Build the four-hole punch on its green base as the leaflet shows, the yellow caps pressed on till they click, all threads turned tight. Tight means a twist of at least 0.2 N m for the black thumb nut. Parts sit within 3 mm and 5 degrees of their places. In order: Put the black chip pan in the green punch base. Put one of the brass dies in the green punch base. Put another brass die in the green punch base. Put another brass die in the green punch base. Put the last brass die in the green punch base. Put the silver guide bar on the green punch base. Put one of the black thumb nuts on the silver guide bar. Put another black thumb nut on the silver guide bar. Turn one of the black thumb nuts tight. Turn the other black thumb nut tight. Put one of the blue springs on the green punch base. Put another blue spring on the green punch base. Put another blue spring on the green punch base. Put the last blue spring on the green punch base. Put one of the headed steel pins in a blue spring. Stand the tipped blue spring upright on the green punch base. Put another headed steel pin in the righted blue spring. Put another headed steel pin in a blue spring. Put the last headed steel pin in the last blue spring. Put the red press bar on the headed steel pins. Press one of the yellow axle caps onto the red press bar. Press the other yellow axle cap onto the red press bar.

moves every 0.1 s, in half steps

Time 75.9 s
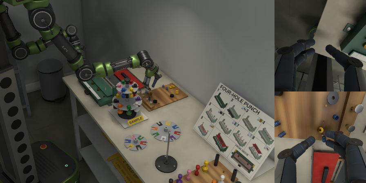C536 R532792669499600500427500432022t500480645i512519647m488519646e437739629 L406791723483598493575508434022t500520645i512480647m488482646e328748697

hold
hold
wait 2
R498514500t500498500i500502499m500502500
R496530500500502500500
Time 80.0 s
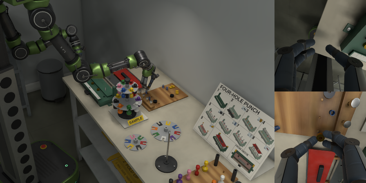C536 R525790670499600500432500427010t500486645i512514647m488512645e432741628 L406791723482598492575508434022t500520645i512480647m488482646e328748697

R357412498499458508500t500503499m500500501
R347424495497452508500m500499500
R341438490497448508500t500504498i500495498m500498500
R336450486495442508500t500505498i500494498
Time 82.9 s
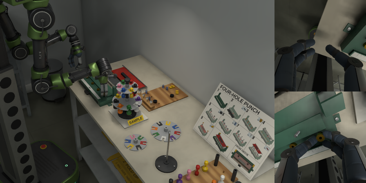C536 R460795654500600496524496403010t500485645i512514647m488512645e383749610 L406791723483598492575508434022t500520645i512480647m488482646e328748697

R496504496
R496506498
R498506498
R498508500
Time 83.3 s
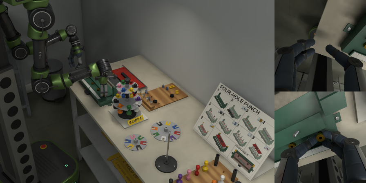C536 R459796654499600496524497403010t500485645i512514647m488512645e383749610 L406791723483598492575508434022t500520645i512480647m488482646e328748697

R498506500
R498506500
hold
R498504498
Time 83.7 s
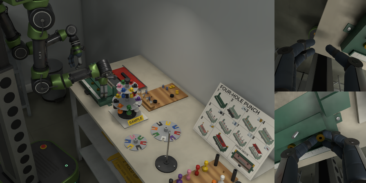C536 R459797654499600496524497403010t500485645i512514647m488512645e383749610 L406791723483598492575508434022t500520645i512480647m488482646e328748697

hold
R498502498
hold
hold
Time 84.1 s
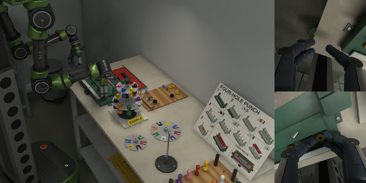C536 R459798654499600496524497403010t500485645i512514647m488512645e383749610 L406791723483598492575508434022t500520645i512480647m488482646e328748697

hold
Ri500497499 Lt500504500i500496500m500495500
Rt500501500i500499500 Lt500513500i500488500m500487500
Rt500499500i500501500m500501500 Lt500520500i500480500m500479500
Rt500498500i500502500m500503500 Lt500517500i500483500
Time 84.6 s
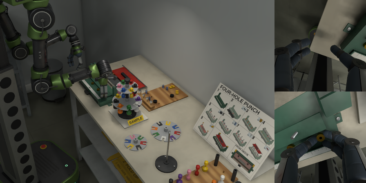C536 R459798653499600496524497403012t500485645i512515647m488512645e383749610 L406791723483598492575508434051t500535646i512467647m488467647e328748697

Rt500496500i500503500m500504500
Rt500496500i500504500
Ri500503500
hold
hold
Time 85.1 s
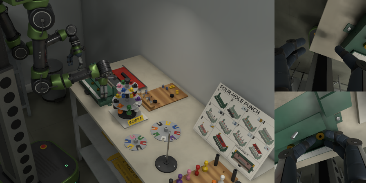C536 R459798653499600496524497403019t500481645i512519647m488516645e383749610 L406791723483598492575508434064t500541646i512460647m488460646e328748697

hold
R498494498
R498486498
R498478498m500501500
R498468500m500502501
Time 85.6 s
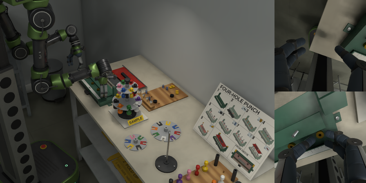C536 R459796653499600496524497403020t500481645i512519647m488516645e383749610 L406791723483598492575508434064t500541646i512460647m488460646e328748697

R500460500t500499500m500503501 L498498498502502498500
R502460498498500498500 L497492492507518493500
R506462496496502498500i500500499 L497486486515536485500
R507466493496504498500 L498478478524560476500
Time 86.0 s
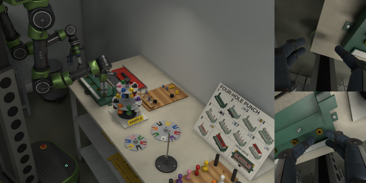C536 R460790653500600495524495403022t500480645i512519647m488518646e384749611 L406790722486599498568508427064t500541646i512460647m488460646e327748696

R509468493496506496500 L502474472529580467500
R512468495 L507474469535592465500
R512468495498506496500 L513474469539598465500
R514468497498504496500 L521474468539598467500
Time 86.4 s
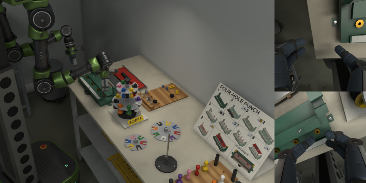C536 R462785652501600494521494402022t500480645i512519646m488518646e386749611 L408786719509598519529515406064t500541646i512460647m488460646e321749692

R516468499500506496500 L529476467539600467500
R518468500501504494500 L537476465539600469500
R518468500501504494500 L541478462541600468500
R518470500502504496500 L545478460542600470500
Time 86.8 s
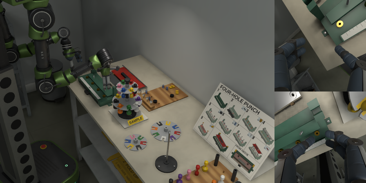C536 R465780652504600494518493402022t500480645i512519646m488518646e388749612 L414783714538589527482535408064t500541646i512460647m488460646e317750689

R518470500504504496500 L546478456542602472500
R520472502506504496500 L548480452542602474500
R522472504507504493500 L550484450542602478500
R523474506507502493500 L550486448542602480500
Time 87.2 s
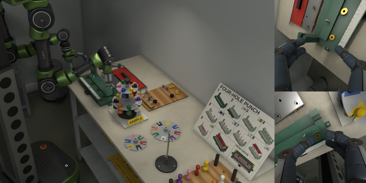C536 R468777653506600496516495401022t500480645i512519646m488518646e390750613 L422780707560578520449556434064t500541646i512460647m488460646e316750688

R523476506507502493500 L550488446543604482500
R525478506510502495500 L547492444543604484500
R527478506510500495500 L545494444543604486500
R527480508512500495500 L544498446543604488500
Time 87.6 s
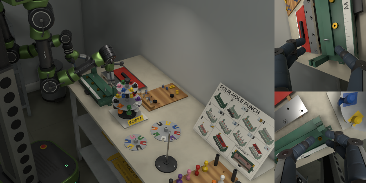C536 R473773654509600501515500401022t500480645i512519646m488518646e393750614 L431778697572569497431572490064t500541646i512460647m488460646e319749689

R527482508511498493500 L542502448545604490500
R527484510513498493500 L540506452546602494500
R529484510513498493500 L539510459548602496500
R529484510513498493500 L537512467548602500500
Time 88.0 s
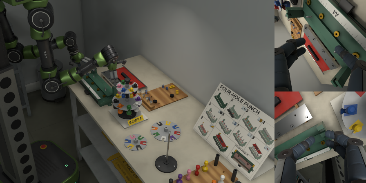C536 R477770656512599508516506402022t500480645i512519646m488518646e396750615 L438779690567570475443570544064t500541646i512460647m488460646e326749689

R529486510513498491500 L538512473550602502500
R529486510513498491500 L539512483551600504500
R527488510513496491500 L541514490553600508500
R527488512511496491500 L544514502555598509500
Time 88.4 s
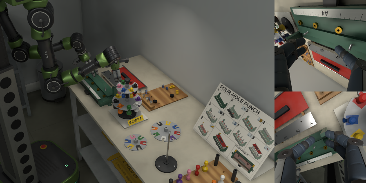C536 R482768658517597515518512402022t500480645i512519646m488518646e398750615 L444782687547580463477551583064t500541646i512460647m488460646e335747689

R527488512511496491500 L549514512555598511500
R527488512511496491500 L554512521555598513500
R529486512511494491500 L561510531555598513500
R529486512509494489500 L570508538556596515500
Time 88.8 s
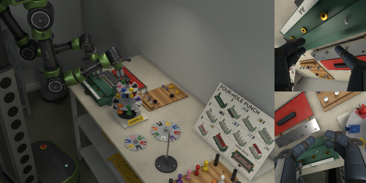C536 R487767660520595522521517404022t500480645i512519646m488518646e401750616 L452785690523593470523525594064t500541646i512460647m488460646e348743688

R527486512509494489500 L578508543556596515500
R525486512507496489500 L588514545556598515500
R525486512507496489500 L594520542551598514500
R523486510507496491500 L589530532541588511500
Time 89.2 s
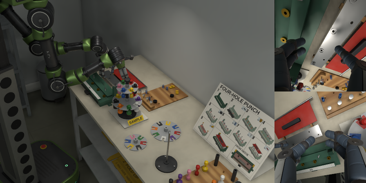C536 R492765662525593526525520405022t500480645i512519646m488518646e403749616 L466787697504600491567504574064t500541646i512460647m488460646e363735688

R519488508505496494500 L574534522529572508500
R510492505 L549528512516548505500
hold
R498496502
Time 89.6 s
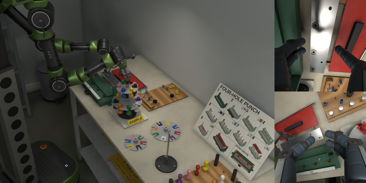C536 R494764663526592528527521406022t500480645i512519646m488518646e405749616 L474792700500600500584500554064t500541646i512460647m488460646e373728688

R496496500500500498500
hold
hold
L498514498
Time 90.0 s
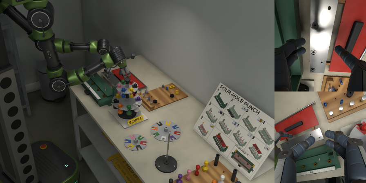C536 R494764663527592528527521406022t500480645i512519646m488518646e405749616 L474792700500600500584500554064t500541646i512460647m488460646e373728688

L500528496
L500542496
L500546496
L498544498
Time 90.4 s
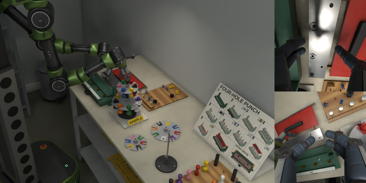C536 R494764663527592528527521406022t500480645i512519646m488518646e405749616 L474797699500600500584500554064t500541646i512460647m488460646e374727688

L498538498500502498500
L498528500
L496520500
hold
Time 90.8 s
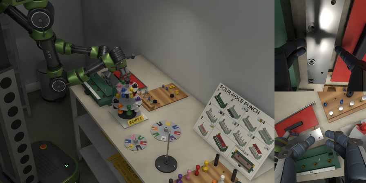C536 R494764663527592528527521406022t500480645i512519646m488518646e405749616 L475803699500600500585499553064t500541645i512460647m488460646e375726688

L496504500
hold
hold
hold
Lt500496500i500504500m500504500
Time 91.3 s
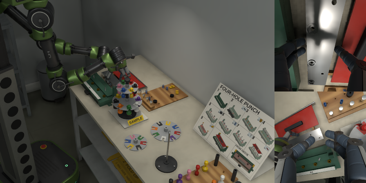C536 R494764663527592528527521406022t500480645i512519646m488518646e405749616 L474803699501600500585499553063t500540645i512460647m488460646e375726688

Lt500489500i500511500m500511500
Lt500492499i500506499m500506499
Lt500482496i500514498m500514498
Lt500472491i500521495m500521495
Lt500470489i500524493m500523494
Lt500468489i500526493m500526494
